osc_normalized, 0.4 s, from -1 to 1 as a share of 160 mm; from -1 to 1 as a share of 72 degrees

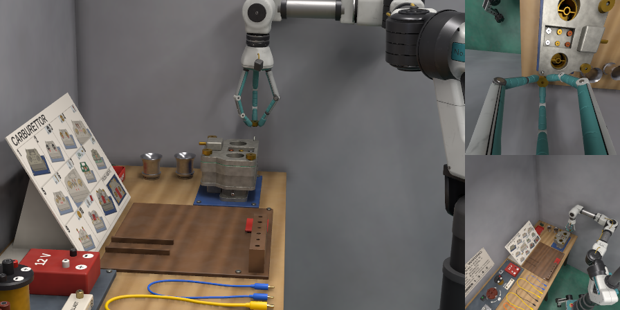R 74 -724 158, -3 -5 -100, 52 -85 3, 19, tips 0 -15 199, 14 8 199, -14 8 199. Base. Camera 1109 966 644, -48 -83 -28, -87 49 2

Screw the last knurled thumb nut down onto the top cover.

[0.018, 0.026, -0.134, 0.014, -0.002, 0.000, 0.96, 0.000, 0.000, 0.000, 0.000, 0.000, 0.000, 0.000, 0.000, 0.000, 0.000, 0.000, 0.000]
